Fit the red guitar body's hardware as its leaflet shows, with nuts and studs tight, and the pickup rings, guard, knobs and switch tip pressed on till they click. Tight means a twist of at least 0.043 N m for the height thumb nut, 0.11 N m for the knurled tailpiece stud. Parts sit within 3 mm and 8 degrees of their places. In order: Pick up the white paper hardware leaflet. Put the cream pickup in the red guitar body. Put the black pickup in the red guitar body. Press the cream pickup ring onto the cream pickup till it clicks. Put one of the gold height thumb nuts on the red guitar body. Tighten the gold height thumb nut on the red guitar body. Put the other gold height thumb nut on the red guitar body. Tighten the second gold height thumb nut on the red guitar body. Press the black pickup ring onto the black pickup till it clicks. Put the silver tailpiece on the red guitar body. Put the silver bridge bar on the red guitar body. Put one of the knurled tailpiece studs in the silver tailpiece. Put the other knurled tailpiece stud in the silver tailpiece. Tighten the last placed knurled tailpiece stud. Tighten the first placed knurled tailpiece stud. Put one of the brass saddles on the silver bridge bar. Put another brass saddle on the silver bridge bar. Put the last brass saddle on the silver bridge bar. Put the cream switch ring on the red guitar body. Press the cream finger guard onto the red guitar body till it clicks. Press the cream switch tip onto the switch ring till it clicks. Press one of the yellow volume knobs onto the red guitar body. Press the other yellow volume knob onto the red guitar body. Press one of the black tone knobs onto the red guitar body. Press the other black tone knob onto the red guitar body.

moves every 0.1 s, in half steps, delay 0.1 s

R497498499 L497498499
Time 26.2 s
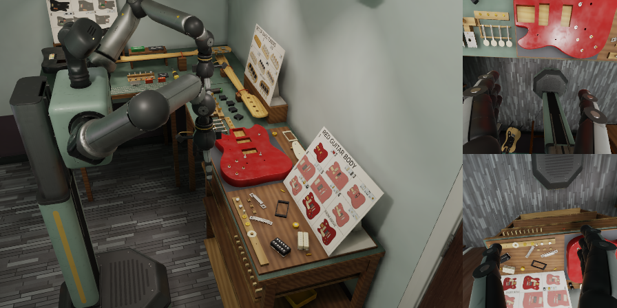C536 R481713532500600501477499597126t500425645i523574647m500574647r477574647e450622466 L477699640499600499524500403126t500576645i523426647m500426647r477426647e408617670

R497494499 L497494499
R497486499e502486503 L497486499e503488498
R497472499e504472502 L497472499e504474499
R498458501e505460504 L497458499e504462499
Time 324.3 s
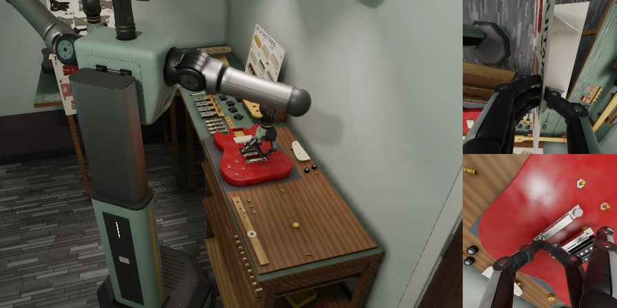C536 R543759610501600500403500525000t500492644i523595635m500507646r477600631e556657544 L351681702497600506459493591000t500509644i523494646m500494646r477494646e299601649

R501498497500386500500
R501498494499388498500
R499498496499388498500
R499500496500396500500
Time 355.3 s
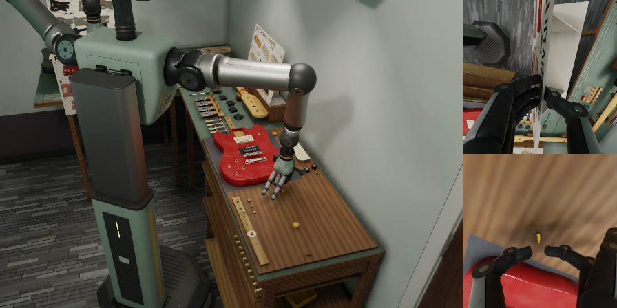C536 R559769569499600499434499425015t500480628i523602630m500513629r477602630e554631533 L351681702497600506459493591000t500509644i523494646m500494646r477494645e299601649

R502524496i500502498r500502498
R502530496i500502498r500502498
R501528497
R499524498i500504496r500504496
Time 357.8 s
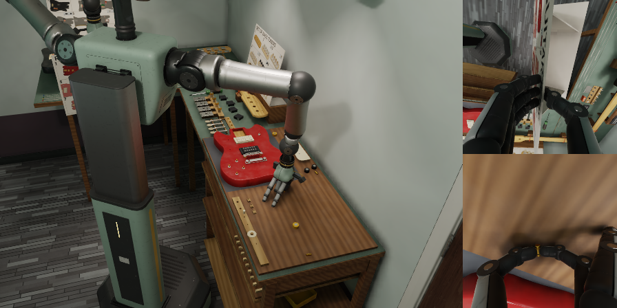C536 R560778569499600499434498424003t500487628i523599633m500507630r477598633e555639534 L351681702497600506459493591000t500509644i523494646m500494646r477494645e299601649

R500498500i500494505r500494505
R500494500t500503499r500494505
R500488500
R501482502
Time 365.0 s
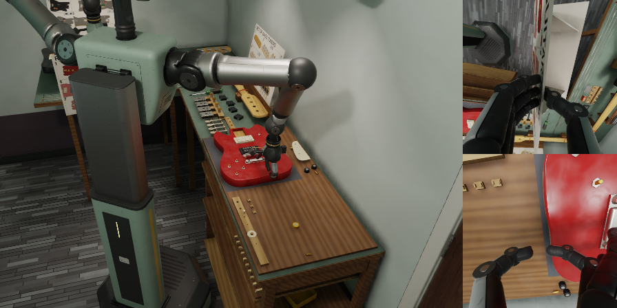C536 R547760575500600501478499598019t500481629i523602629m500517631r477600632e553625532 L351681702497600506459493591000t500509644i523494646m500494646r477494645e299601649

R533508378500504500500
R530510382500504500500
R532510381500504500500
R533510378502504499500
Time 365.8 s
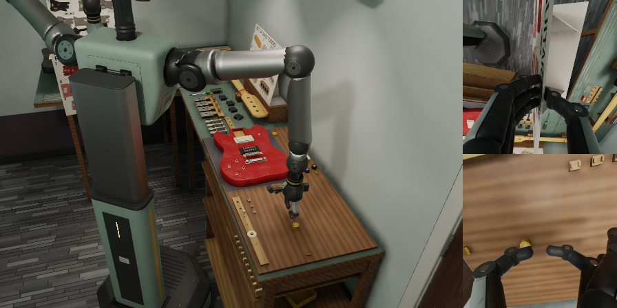C536 R561764522500600501484499599019t500481629i523602629m500517631r477600632e550617529 L351681702497600506459493591000t500509644i523494646m500494646r477494645e299601649

R530510378500506500500
R530510378499506498500
R527514392501504497500
R520520420
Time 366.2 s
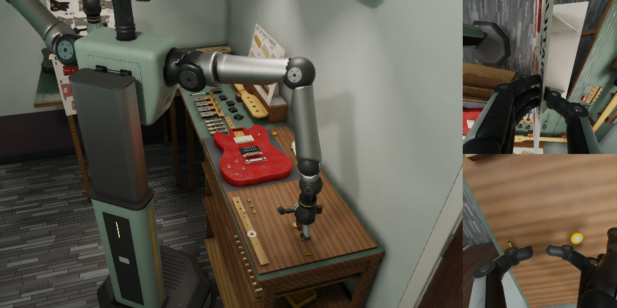C536 R568766496499600501487499599019t500481629i523602629m500517631r477600632e551627528 L351681702497600506459493591000t500509644i523494646m500494646r477494645e299601649

R512518449
R503510479499502498500
hold
R497498499
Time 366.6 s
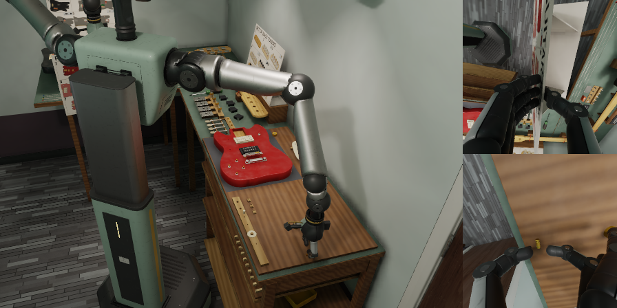C536 R572770485500600502488498599019t500481629i523602629m500517631r477600632e552638527 L351681702497600506459493591000t500509644i523494646m500494646r477494645e299601649

hold
hold
hold
R499500498
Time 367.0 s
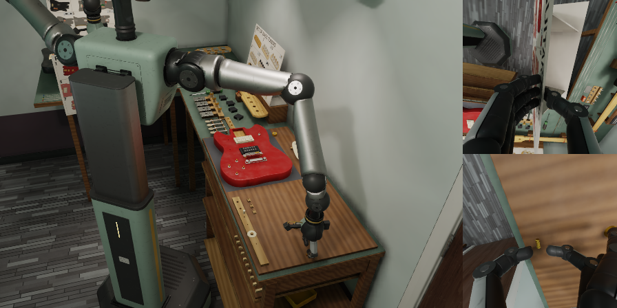C536 R571770485500600501488499599019t500481629i523602629m500517631r477600632e552637527 L351681702497600506459493591000t500509644i523494646m500494646r477494645e299601649

hold
R497500499
hold
hold
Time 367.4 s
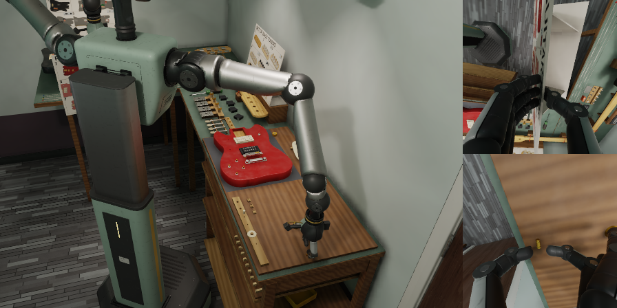C536 R571770485500600501488499599019t500481629i523602629m500517631r477600632e552637527 L351681702497600506459493591000t500509644i523494646m500494646r477494645e299601649

R505502497500494500500
R511506495501490502500
R509512496501492502500
R502518496
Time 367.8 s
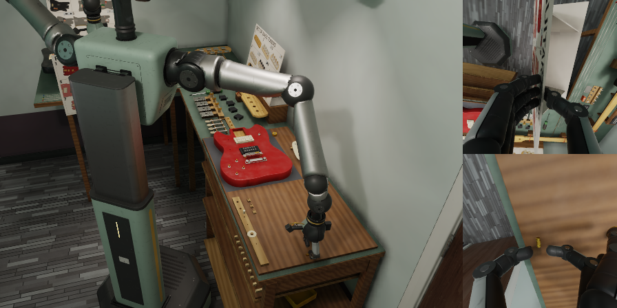C536 R573771485499600502484498599019t500481629i523602629m500517631r477600632e552639528 L351681702497600506459493591000t500509644i523494646m500494646r477494645e299601649

R498524497
R498526497
R496522498
R499514498
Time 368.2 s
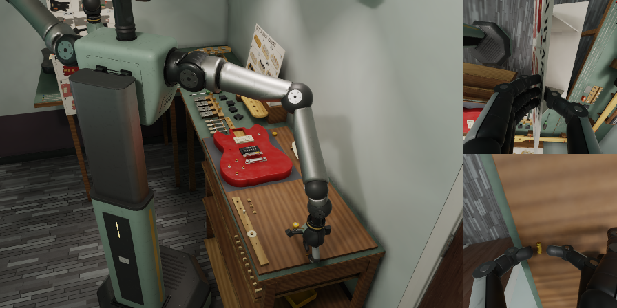C536 R573776485499600502483498598019t500481629i523602629m500517631r477600632e552645528 L351681702497600506459493591000t500509644i523494646m500494646r477494645e299601649

hold
R498504501t500500501
hold
Rr500499501
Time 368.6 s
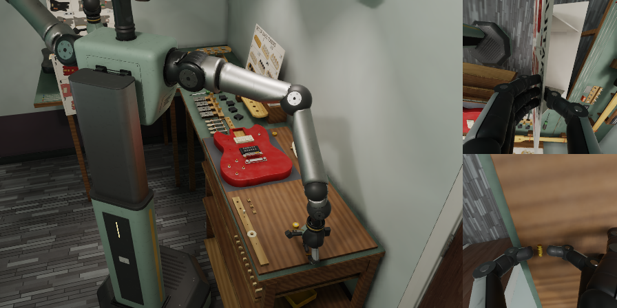C536 R573777485499600501483499599019t500481628i523602629m500518630r477600631e552647528 L351681702497600506459493591000t500509644i523494646m500494646r477494645e299601649

Rt500501501m500499501r500503497
Rt500504501m500496501r500503497
hold
Rt500504500m500495500
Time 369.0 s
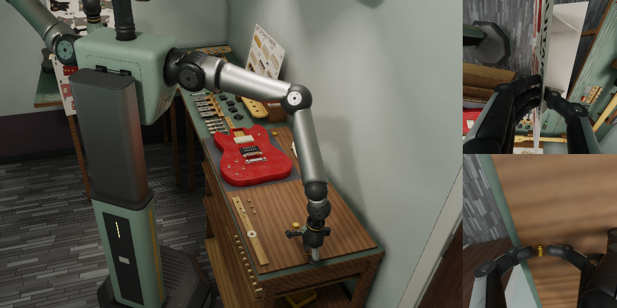C536 R573777485499600501483499599017t500482629i523602629m500517631r477600632e552647528 L351681702497600506459493591000t500509644i523494646m500494646r477494645e299601649

Rt500504500m500495500
Rm500495500
Rt500503500m500495500
Rt500503500m500495500
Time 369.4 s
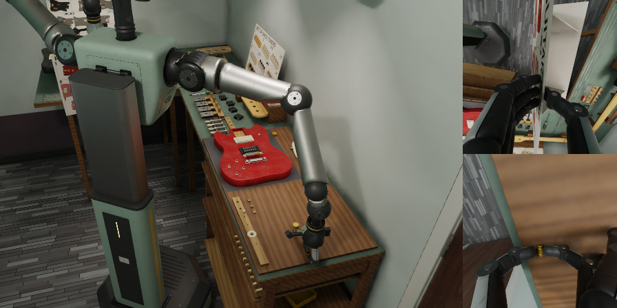C536 R573777484499600501483499599009t500485629i523602629m500512631r477600632e552647528 L351681702497600506459493591000t500509644i523494646m500494646r477494645e299601649

Rt500504500m500495500
Rm500495500
Rt500501500m500499500
Rt500500499i500500501m500497498r500502498
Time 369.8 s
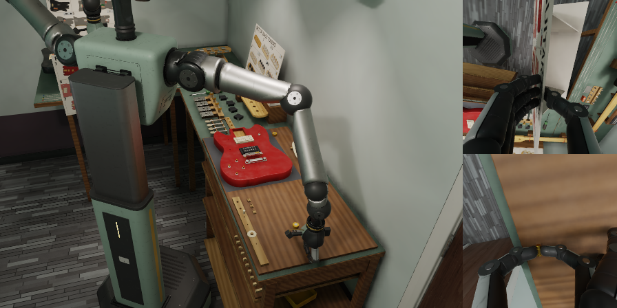C536 R573777485499600501483499599004t500487629i523602629m500508631r477600632e552647528 L351681702497600506459493591000t500509644i523494646m500494646r477494645e299601649

Rt500502498i500498502m500495497r500499501
Rt500502499i500494505r500496503
Ri500494505r500494504
R500502500i500494505r500493505
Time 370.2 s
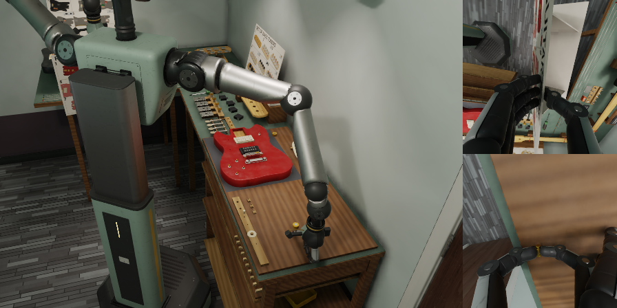C536 R573777485499600501483498599003t500487628i523600631m500507630r477599632e552647528 L351681702497600506459493591000t500509644i523494646m500494646r477494645e299601649

R500500500i500494505
R499496498t500503499i500494505r500494505
R499490498i500494505m500497499r500493505
R501482497i500493505
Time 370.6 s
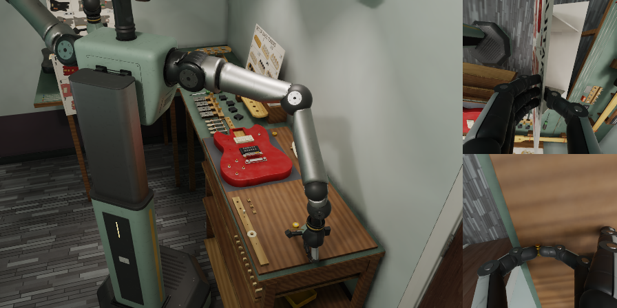C536 R573776485499600502483498598002t500487628i523595636m500507630r477595635e552647528 L351681702497600506459493591000t500509644i523494646m500494646r477494645e299601649

R500470500t500503499i500497502m500496498r500494504
R498434501r500494503
R495400510i500499501r500495503
R485406546i500498501m500495498r500496502e492378513
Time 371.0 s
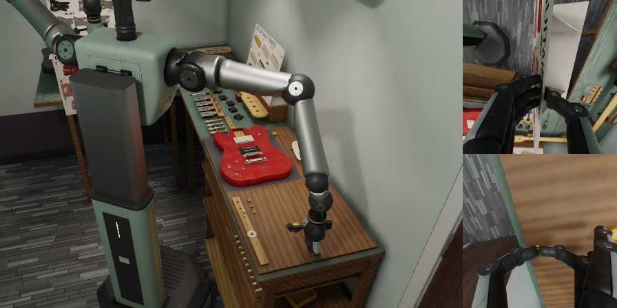C536 R573766485500600501483499599002t500488628i523591639m500507630r477587641e552638527 L351681702497600506459493591000t500509644i523494646m500494646r477494645e299601649

R472436585500498500500i500499501r500496502e489392524
R465468611500496500500
R463488619501496502500
R463496619501496502500i500501499
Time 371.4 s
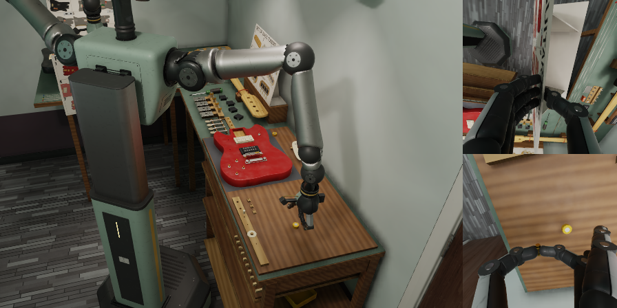C536 R567754504500600501482499598002t500488629i523590639m500507630r477583643e550615531 L351681702497600506459493591000t500509644i523494646m500494646r477494645e299601649

R463498619
R462498618501498502500
R461498616501496502500
R462496621
